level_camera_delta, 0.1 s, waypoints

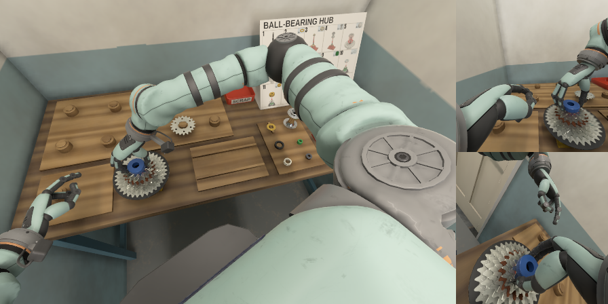R -220 477 252, 1 100 0, -92 1 -39, 39, tips 14 15 104, 18 66 105, 3 68 105. L -294 440 151, 46 71 54, 61 19 -77, 0, tips 28 -65 80, 24 -92 101, 4 -34 54. Base. Camera 577, 4 84 54, 100 -5 0

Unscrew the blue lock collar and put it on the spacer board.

R498500500499424501485t499512498i500489499m501493499 L500500500500500500500t500500500m500500500 B500499499
